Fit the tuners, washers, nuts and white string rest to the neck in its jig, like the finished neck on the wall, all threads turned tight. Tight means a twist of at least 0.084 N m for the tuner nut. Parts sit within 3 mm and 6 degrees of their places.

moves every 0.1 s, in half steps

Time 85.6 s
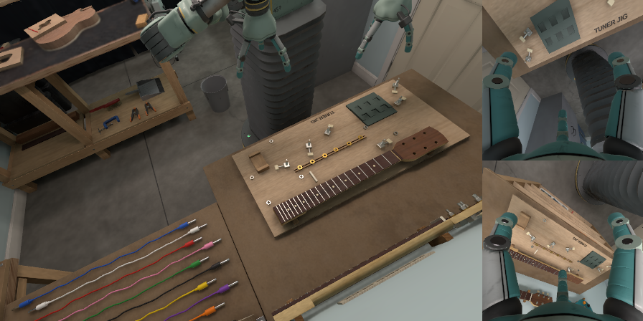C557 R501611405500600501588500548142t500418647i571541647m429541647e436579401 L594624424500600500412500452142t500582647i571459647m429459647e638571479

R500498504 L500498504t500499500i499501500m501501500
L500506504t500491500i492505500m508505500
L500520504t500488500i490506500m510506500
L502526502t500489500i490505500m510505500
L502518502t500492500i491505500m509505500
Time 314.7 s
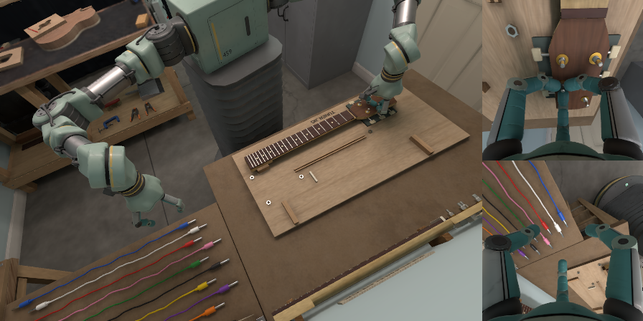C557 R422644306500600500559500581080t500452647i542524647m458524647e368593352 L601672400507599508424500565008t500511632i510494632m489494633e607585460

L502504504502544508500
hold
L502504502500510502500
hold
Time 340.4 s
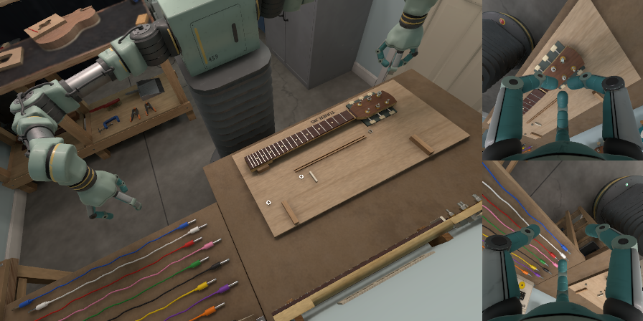C557 R389644312500600500571500570080t500452647i542524647m458524647e344593366 L606642415500600500599500510017t500517633i514492633m486492633e603600483

L500498502
hold
hold
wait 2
L496504498500490500500t500508500i507496500m493496500
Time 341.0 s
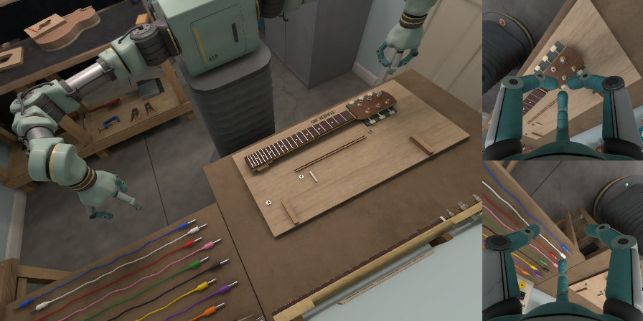C557 R389644312500600500571500570080t500452647i542524647m458524647e344593366 L606643414500600500600500510018t500517633i514492633m485492633e603600483

L494508494500480500500t500516501i514492501m486492501
L491516486500468500500t500517506i521488511m480488511
L489522479500458500500t500525513i520489512m481489512
L485528475500450500500t500522512i520488511m480489511
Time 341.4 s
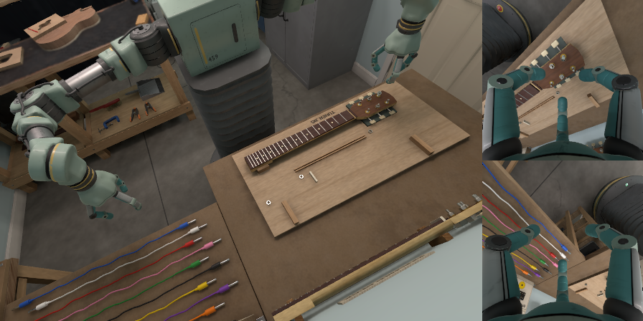C557 R389644312500600500571500570080t500452647i542524647m458524647e344593366 L605646412500600500596500529067t500541643i536480643m465479643e603602481

L485530473500446500500
L483530473500444500500
L485530473500442500500m497498500
L483530473500442500500t500502500
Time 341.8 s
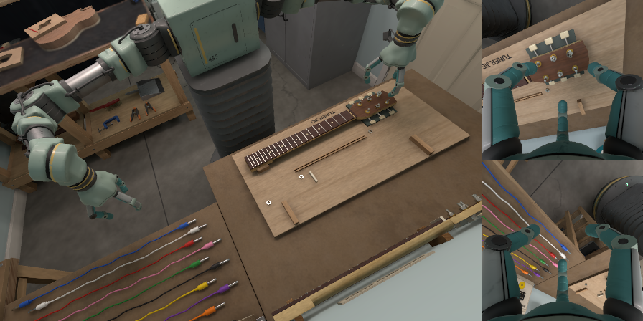C557 R389644312500600500571500570080t500452647i542524647m458524647e344593366 L602651407500600500581500559089t500552647i545474647m454474647e603606476

L485530473498442500500t500501500
L485530473498446500500
L487528475498450500500
L489524477500456500500
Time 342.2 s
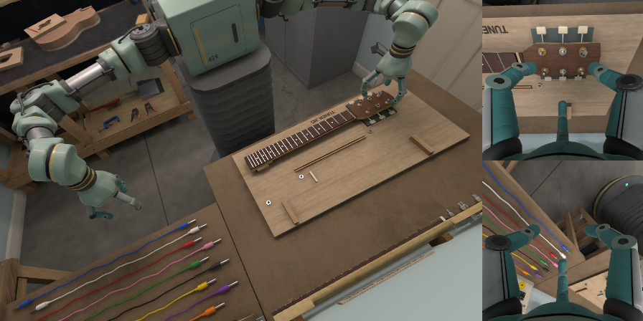C557 R389644312500600500571500570080t500452647i542524647m458524647e344593366 L600657402500600500559500581090t500553647i546473647m454474646e603611472

L489520481500462500500
L493516488500472500500
L494512494500482500500
L498506500
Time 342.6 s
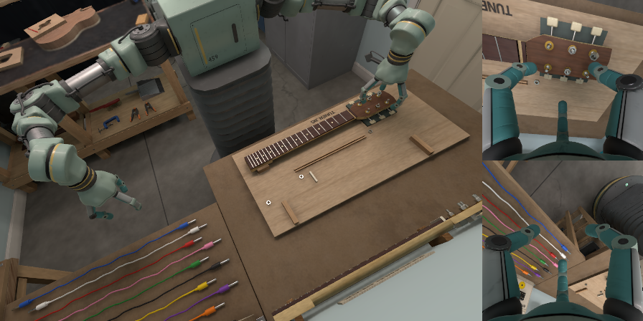C557 R389644312500600500571500570080t500452647i542524647m458524647e344593366 L599660399500600500545500589090t500553647i546473647m454474646e602615468

L498502502
hold
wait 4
L500500502
L498506504
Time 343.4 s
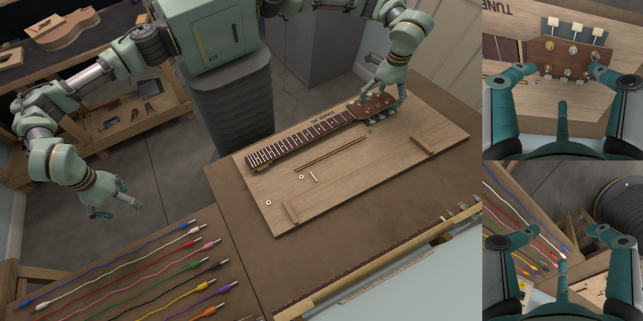C557 R389644312500600500571500570080t500452647i542524647m458524647e344593366 L599660399500600500544500590090t500553647i546473647m454474646e602615468

L498510504
L498512504
L500512504
L500512504
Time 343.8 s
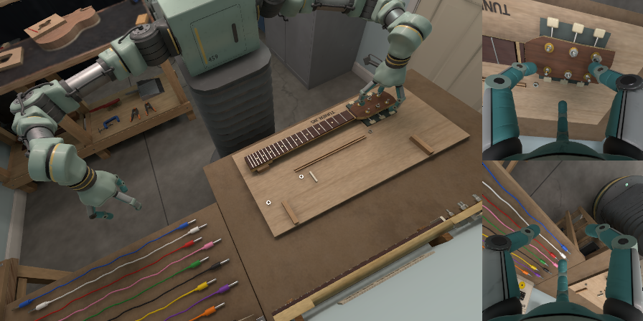C557 R389644312500600500571500570080t500452647i542524647m458524647e344593366 L599663400500600500544500590090t500553647i546473647m454474646e602616469

L500512504
L500512504
L500510504
L502510506
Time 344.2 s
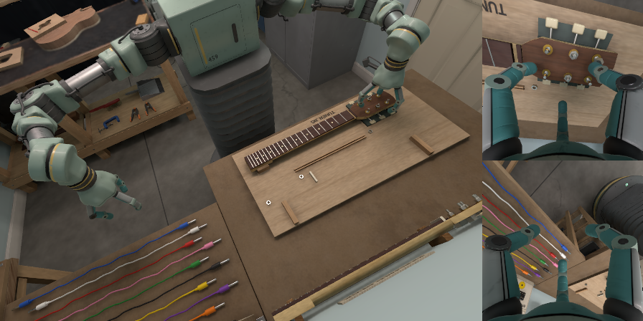C557 R389644312500600500571500570080t500452647i542524647m458524647e344593366 L599665400500600500544500590090t500553647i546473647m454474646e601617469

L502506506
L504502508
L503498510
L505498510
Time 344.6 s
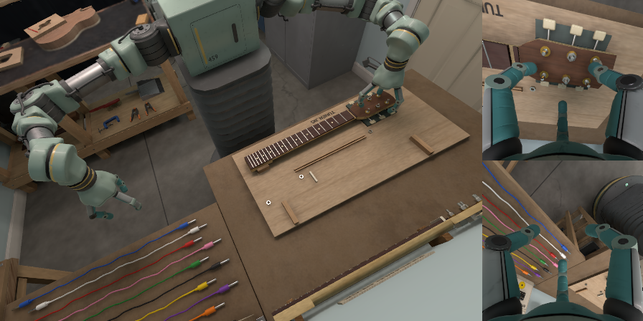C557 R389644312500600500571500570080t500452647i542524647m458524647e344593366 L599666401500600500544500590090t500553647i546473647m454474646e601617470

L503498510
L503498510
L503498510
L503498510
